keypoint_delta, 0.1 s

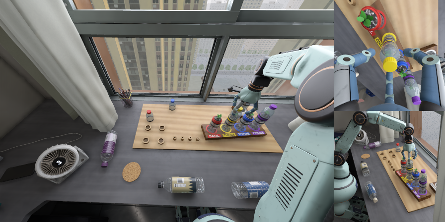R 404 462 423, 0 100 0, 83 0 57, 71, tips 0 -44 147, 38 22 147, -38 22 147. Base. Camera 691, 0 74 67, 100 0 0

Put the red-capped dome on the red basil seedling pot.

R491459502497499497504499502t500500500i501501500m499501500
